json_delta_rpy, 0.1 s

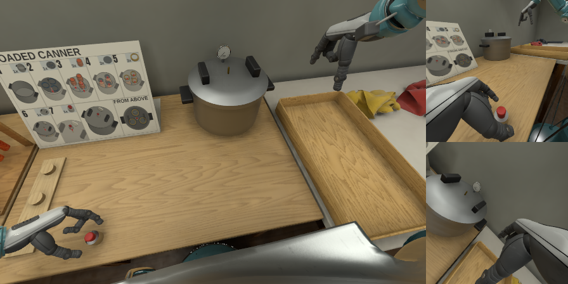R 469 -366 1069, -1 -7 -100, 100 -3 -1, 66, tips 15 -8 124, 15 102 125, 6 44 75. L 265 276 840, -32 -53 -79, -85 53 0, 39, tips 15 -9 125, 15 -83 126, 6 -44 74. Base. Camera 150 -15 1322, 56 -12 -82, -21 -98 0

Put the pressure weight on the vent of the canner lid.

{"left": {"grip": 0.29, "thumb": {"thumb_x": 0.0, "thumb_y": 0.9, "thumb_z": 0.0}, "index": {"index_x": 0.0, "index_y": 1.0, "index_z": 0.0}}}
